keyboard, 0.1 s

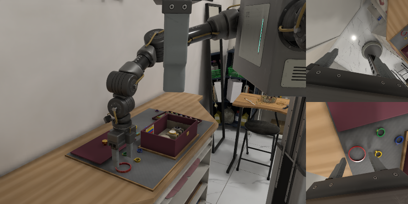R -102 501 812, 0 100 0, 51 0 86, 68. L 24 60 303, 0 100 0, 4 0 100, 110. Base. Camera 552, 1 32 95, 100 -2 0

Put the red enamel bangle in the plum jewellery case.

R> f3 z5
